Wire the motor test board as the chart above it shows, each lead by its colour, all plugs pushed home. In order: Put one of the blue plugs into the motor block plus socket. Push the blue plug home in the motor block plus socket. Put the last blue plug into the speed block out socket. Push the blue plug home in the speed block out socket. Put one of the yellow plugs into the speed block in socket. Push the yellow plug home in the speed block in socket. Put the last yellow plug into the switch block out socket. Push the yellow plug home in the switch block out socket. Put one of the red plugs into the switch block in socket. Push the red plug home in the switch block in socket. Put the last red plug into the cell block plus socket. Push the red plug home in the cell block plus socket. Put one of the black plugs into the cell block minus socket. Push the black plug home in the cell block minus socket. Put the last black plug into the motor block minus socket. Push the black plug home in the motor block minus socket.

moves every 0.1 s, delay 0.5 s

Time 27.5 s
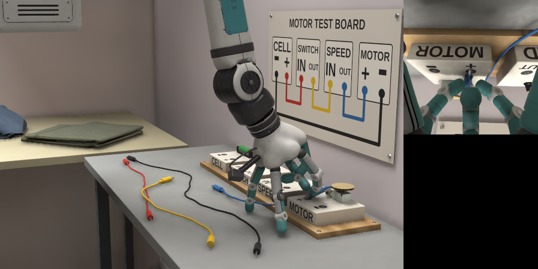C511 R551579525553583518541457580093t500376624i611464629m508516642r513483593l483495642e490429523

hold
hold
hold
R500498498500502501500
R502498496500504502500
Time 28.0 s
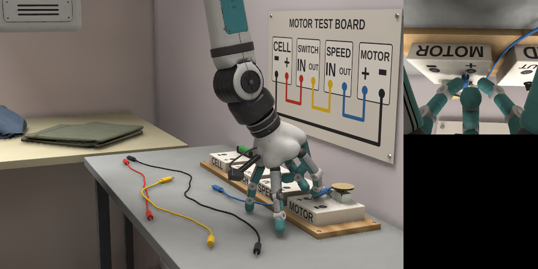C511 R551578525553583518541457580094t500375623i611464629m511515646r513483593l482495646e490429523

R505499497501505502500
R506500499501505502500
R507500501500504501500
R506500502500503501500
R504501502
hold
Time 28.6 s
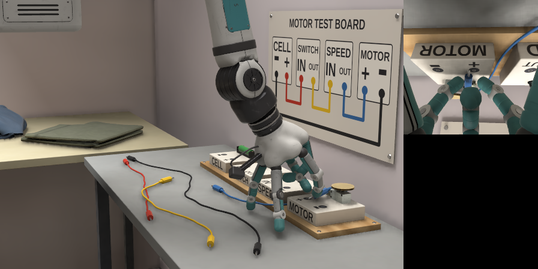C511 R552578523552584516546457578093t500375623i611464629m510515647r513483593l483494647e490428523

hold
hold
Rt500518515m493490495l511504496
Rm491487491l515505491
Rm491487491l515505491
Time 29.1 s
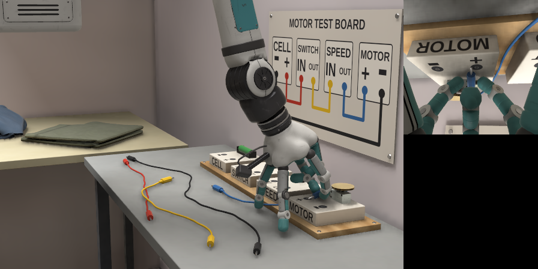C511 R555579524551585514550458576093t500375623i611464629m510515647r513483593l483494647e491429525

Rm491488490l514505490
Rm490489490l513507490
Rm489491490l513508490
hold
Rl512508491
hold
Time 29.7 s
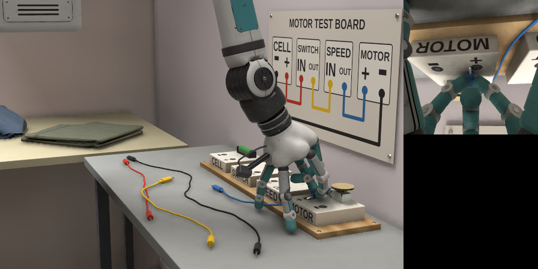C511 R555579524551585514550458576076t500393638i611464629m507506643r513483593l491495643e491429525

hold
R496494499500501500500
R491489497501502501500
R481483491501504501500
R472480486502507502500
R469480483505515504500
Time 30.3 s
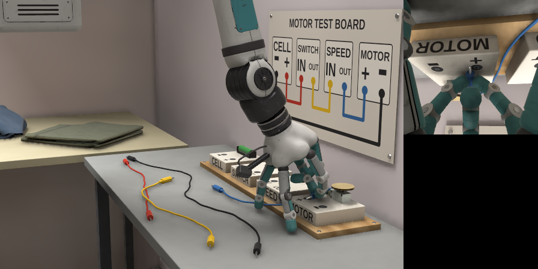C511 R555579524551585514550458576076t500393638i611464629m507506642r513483593l491495643e491429525

R469484482508523506500
R474489484509527506500
R480492487510528505500
R483493489510529504500
R484493489510529504500
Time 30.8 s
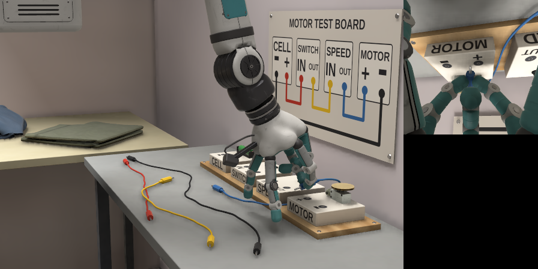C511 R544570518549587511562457566076t500393638i611464629m507507642r513483593l491495643e486419522

R484494488510529503500
R484495487509530503500
R486495487508529504500
R486495487508529505500
R487495486505528509500
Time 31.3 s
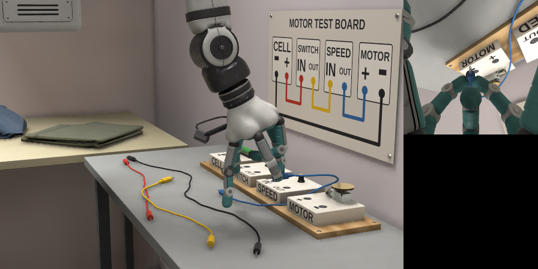C511 R534566511545589503587456521076t500393638i611464629m507507642r513483593l491495643e480412520

R489495486502525512500
R493497492501516510500
R497498497500508505500
R499498496499505503500
R498498495499505502500
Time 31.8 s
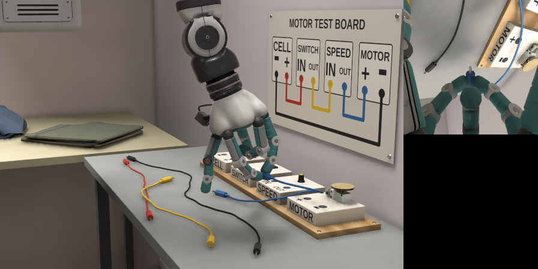C511 R526564503536593495586465463076t500393638i611464629m507507642r513483593l491495643e477408519

R498498496498505502500
R497499497498504502500
R498499498498504502500
R497499498499505502500
R497498498500505502500
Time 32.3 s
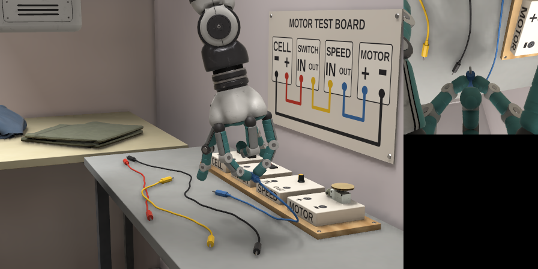C511 R523563499521597489579477443076t500393638i611464629m507507642r513483593l491495643e477407521

R497498498500505503500
R498498498500505502500
R496499494499510504500
R494499488497519507500
R492499485498527506500
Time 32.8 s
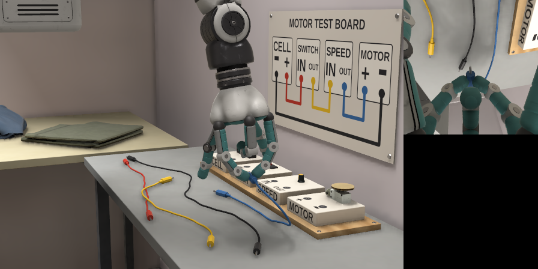C511 R522563497516598486574479436076t500393638i611464629m507507642r513483593l491495643e478407521

R492499483499530502500
R493499481499531500500
R493500481500531499500
R495501482500531498500
R497502481499531497500
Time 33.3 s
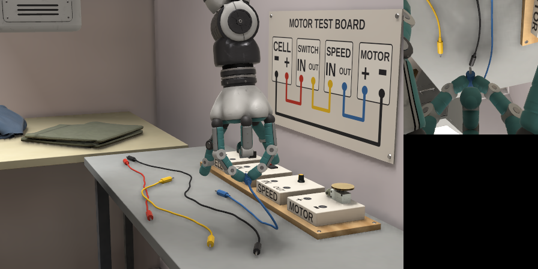C511 R520563493503598481558483421076t500393638i611464629m507507642r513483593l491495643e479409521

R500503480499531497500
R502504480499530497500
R505506482499530497500
R508507484499530497500
R512508486500530496500
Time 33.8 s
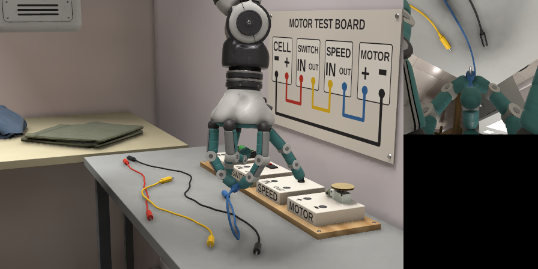C511 R516564483493598483503483402076t500393638i611464629m507507642r513483593l491495643e479412515

R515510489500531496500
R516511491500531497500
R517511494500530497500
R517511496500530497500
R517511498501530497500
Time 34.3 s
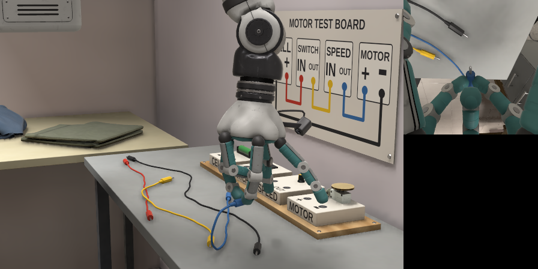C511 R520567473489599487446483417076t500393638i611464629m507507642r513483593l491495643e480421509

R517511500502530497500
R518511501502530497500
R519514502502529498500
R520517504502527498500
R519518505502521498500
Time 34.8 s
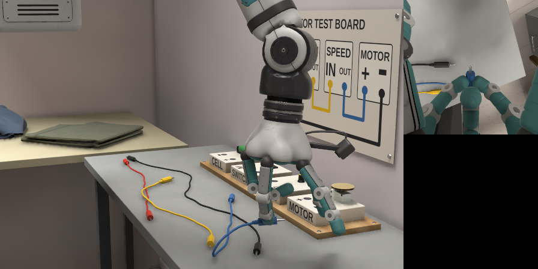C511 R530574469489599494408487462076t500393638i611464629m507507642r513483593l491495643e483433506

R515518505501512498500
R510515504500505499500
R504510503
R501505502500500499500
hold
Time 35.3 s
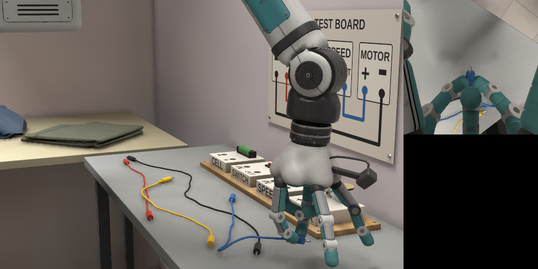C511 R541583470492600504402491515076t500393638i611464629m507507642r513483593l491495643e486448505

hold
hold
Rm504506500l493498500
Rt500485488
Rt500483486m504506500l493498500
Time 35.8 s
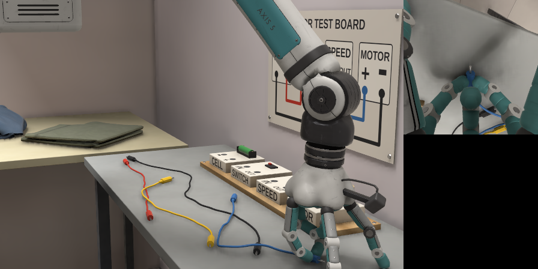C511 R545589472493600505403492523076t500393638i611464629m507507642r513483593l491495643e487455505

Rt500486488m505506500l493497500
Rt500494494m505506500l495498499
R499499500t500498498m503504501l497499499
Rm501502501
Rm499500502l501501502
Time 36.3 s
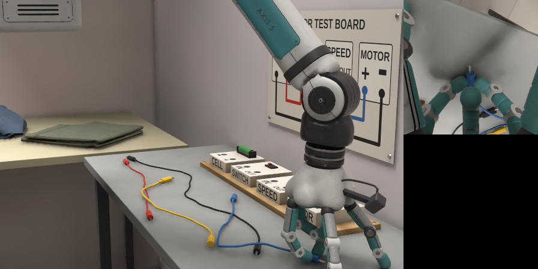C511 R545589472494600505403492523085t500385632i611464629m510511642r513483593l486494642e487454505

Rm496497502l503502502
Rt500501501
Rm498499502l502502502
Rl502502502
Rl503503501
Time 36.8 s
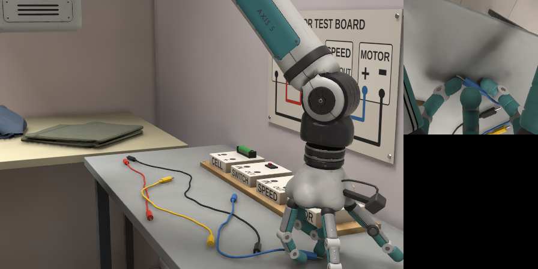C511 R545589472494600505403493523096t500375623i611464629m514517642r513483593l481492642e487455505

Rt500499499l502502501
Rl501501501
Rm499499499l499500500
Rt500501500l497498499
R498499501m499499498l495497499
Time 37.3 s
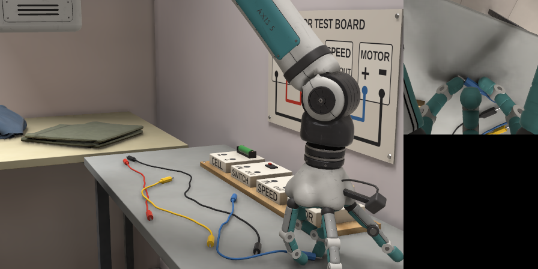C511 R545589472494600505403493523094t500376624i611464629m512515646r513483593l483494645e487454505

R498494501t500499500l494496499
R498489501499499500500m500501500l498498500
R495485501497496500500m500501501l501501501
R492485501494492499500m500500502l503502501
R492488502490485498500l503502501
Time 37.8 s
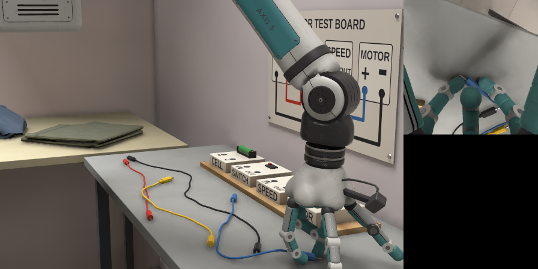C511 R545589472494600505403492523091t500380627i611464629m511515645r513483593l482494645e487454505

R493493503487479497500
R493495503488477495500
R493495503490477493500
R492495501492480489500
R492496501496485486500
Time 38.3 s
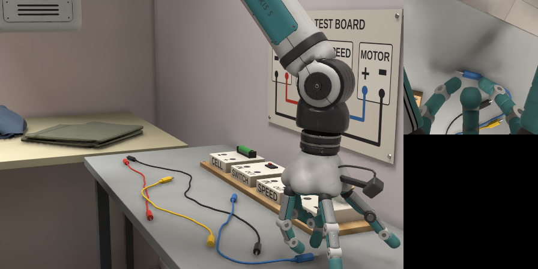C511 R543583472495600498401495514093t500377624i611464629m511515646r513483593l481493646e487443508

R494497500498491489500
R496498500499496493500
R498499501500498495500
R498500503501498496500
R498500504501498496500
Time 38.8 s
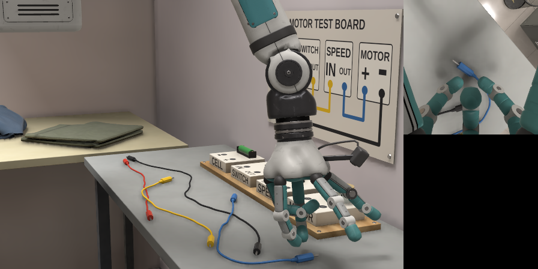C511 R540581472515597480404509474093t500377624i611464629m511515646r513483593l482494646e485432509

R497499501500499495500
R496498497498499495500
R496498497497499496500
R497498500498499496500
R497498501499497493500
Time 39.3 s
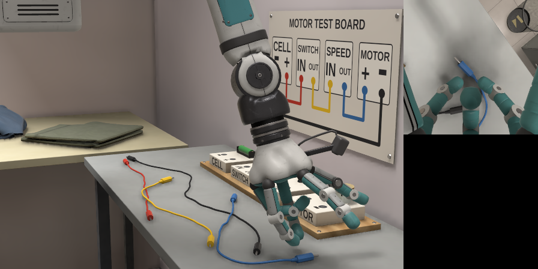C511 R540581473528594482408521466093t500377624i611464629m511515646r513483593l482494646e483430507

R494498501498492487500
R490498501498487483500
R488497500499484481500
R489498499501483480500
R489499499502484480500
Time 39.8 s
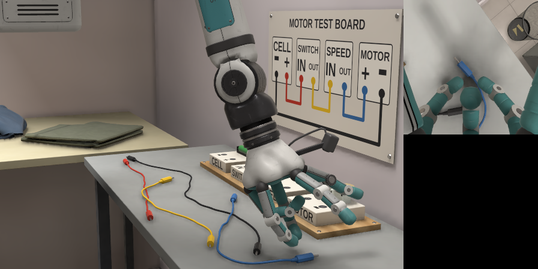C511 R539580472538590481412529462093t500377624i611464629m511515646r513483593l482494646e482429505

R490500499502486481500
R491501499502489483500
R492502500502491487500
R494504500501495493500
R496505500
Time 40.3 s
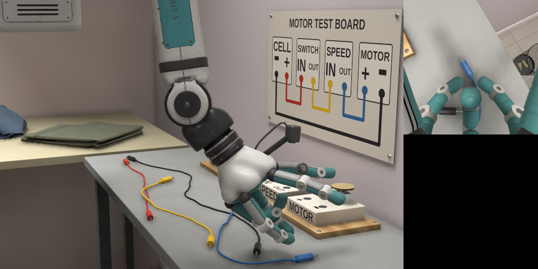C511 R535579472568573494438553442093t500376624i611464629m511515646r513483593l482494646e473436491

R499503501500500499500
hold
hold
R504501500501497500500
R509502499501494500500
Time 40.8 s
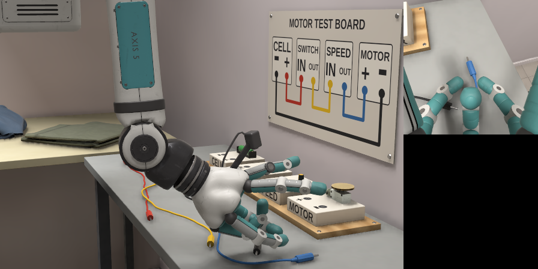C511 R531580472582556508461567436093t500376624i611464629m511515646r513483593l482494646e467446483

R511503499500491500500
R512504499500487500500
R511507498501485500500
R510510497501486500500
R506512499500490500500
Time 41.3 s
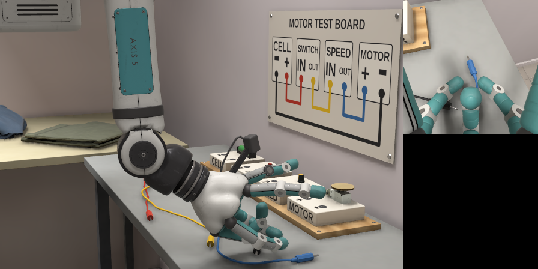C511 R533581472583555512464567436093t500376624i611464629m511515646r513483593l482494646e467448483

R502512500500495499500
R500510501
R499506500500500500500
R499503501m499502501l499502501
R500502501m497505502l497505502
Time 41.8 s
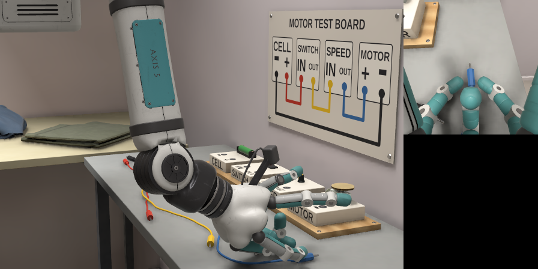C511 R539586471577555531480568429093t500376624i611464629m511515646r513483593l482494646e466458482

R500502501m495508503l496508503
Rm493511503l494511502
Rt500517514m489499499l504511499
Rm488490491l514509491
Rl513508492
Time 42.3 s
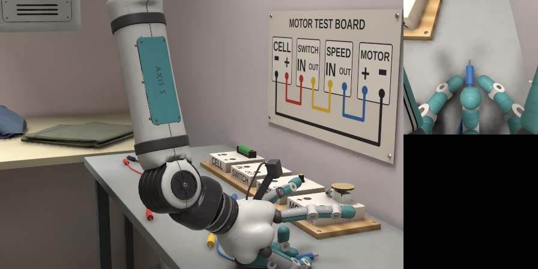C511 R539589471577554534483568429092t500376624i611464629m512512645r513483593l484491646e466462482

Rm493496495l506506495
Rm492498496r499502502l505508496
Rr498503503l504508496
Rr497504504
Rr497504505
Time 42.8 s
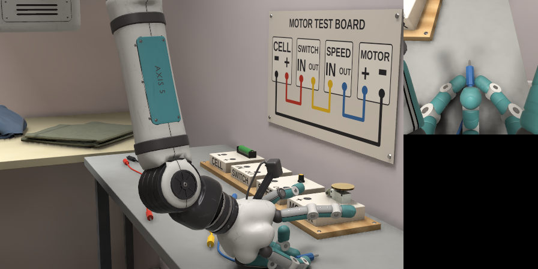C511 R539589471577554534483568429079t500391636i611464629m508508644r513482593l489495645e466462482

hold
hold
Rm494492496r501498502l509504497
Rm491488490r502498502l514505490
Rr502497502l514506490
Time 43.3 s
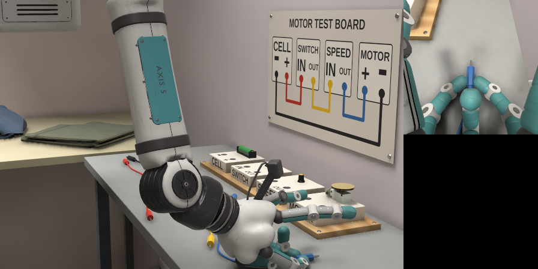C511 R540589471577555534482568429076t500393637i611464629m507509644r512483592l489495645e466461482

Rm490490490r501499502l512508490
Rm489492492r500501503
Rr498504502l511509492
Rr496505503
hold
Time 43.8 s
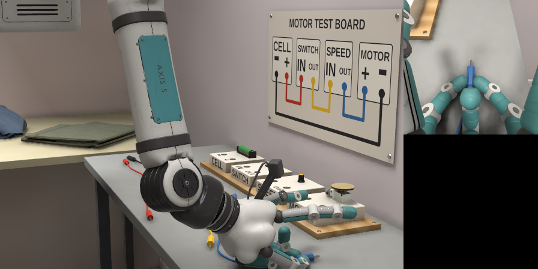C511 R539590471576555534482568429077t500393637i611464629m508507644r513482593l490494645e466462482

hold
Rr500500502
Rr500500503
Rr500500504
R499500502r499502505
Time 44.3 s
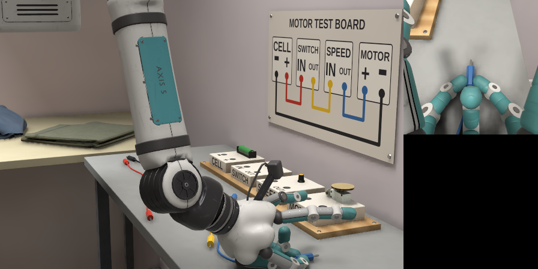C511 R539589471576555533482568429076t500393637i611464629m508507643r513483592l490494644e466461482

R499495502
R500488503500500499500r498504504
R501478506497497498500r500500498
R501472510493494498500
R502474514485490496500
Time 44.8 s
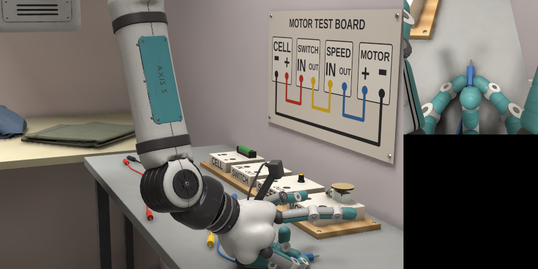C511 R539590471576555533482568429077t500393637i611464629m507507643r513482593l490494644e466461482

R503478517478486494500
R503483517476484494500
R503486516476484495500
R503489516476483495500
R503489517476482495500
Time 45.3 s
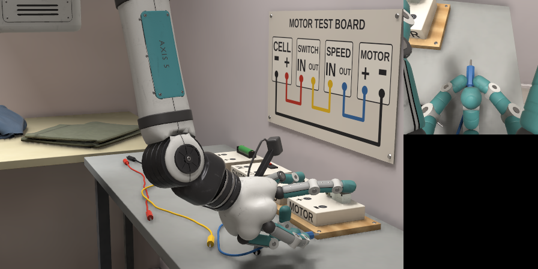C511 R540579475576557533491559419076t500393637i611464629m507507643r512483594l490494644e468449484

R502490517476482495500
R503491517477482495500
R503492518477481496500
R503493518477480496500
R502493517478480496500
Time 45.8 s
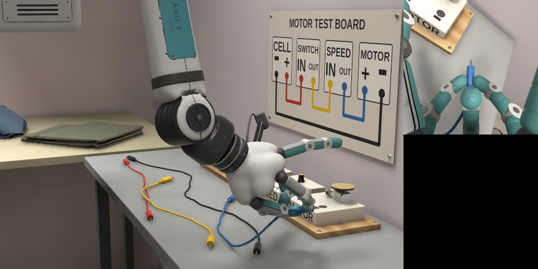C511 R542572484572563529525516404076t500393637i611464629m507507643r513483593l490494644e472437490

R502494517478480496500
R503494518478480496500
R502495518478479497500
R503495517479479497500
R503496517479479497500
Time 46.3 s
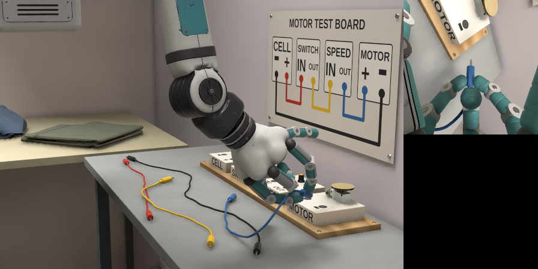C511 R544568493568569525557472423076t500393637i611464629m507507643r513483593l490494644e476429498

R502496517479478497500
R502496517479478497500
R503497517480478497500
R503497517480477497500
R503497516480477498500
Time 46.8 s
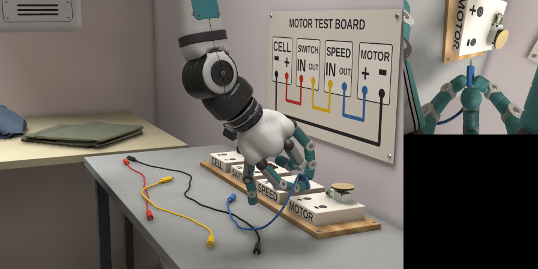C511 R546566503563574521577444468076t500393637i611464629m507507643r513483593l490494644e479423506

R503498517481477498500
R503499517481476498500
R503499516481476498500
R503501517483477498500
R503504518485479499500
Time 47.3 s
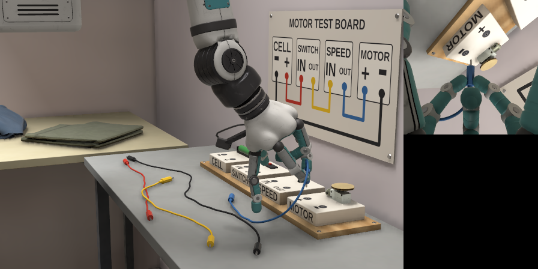C511 R548565512559579518575439526076t500393637i611464629m507507643r513483593l490494644e482419515

R502508516488483500500
R502512512492488500500
R501511506
R499508502499499500500
hold
